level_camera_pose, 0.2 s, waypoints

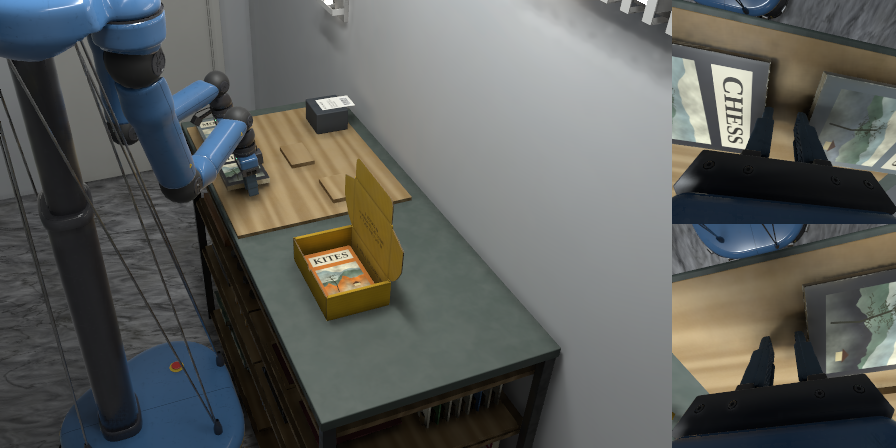R -233 1149 1743, 10 99 3, -36 0 93, 29. L -320 1149 1965, 10 99 3, -37 1 93, 29. Base. Camera 1189, 0 59 81, 100 -1 0
R442787686510599503464500593029 L420787741510599503463501593029 B500500500

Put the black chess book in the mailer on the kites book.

R441787687
